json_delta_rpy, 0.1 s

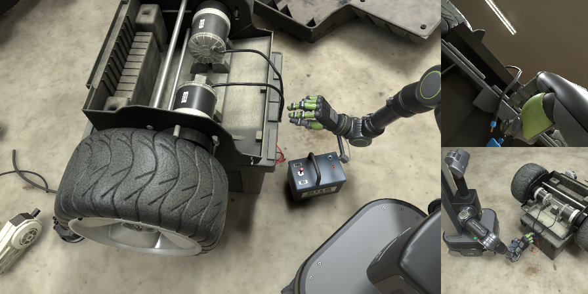R 512 -146 273, 76 62 -18, 14 10 98, 29, tips 15 25 113, 25 65 113, 7 76 116, -12 46 64, -26 44 58. Camera 172 295 1119, 42 -23 -88, -63 -77 -10

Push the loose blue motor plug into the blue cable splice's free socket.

{"arm": {"position": {"x": -0.6, "y": -0.6, "z": -1.2}, "rotation": {"roll": 2.7, "pitch": 2.5, "yaw": -1.2}, "grip": 0.47}}
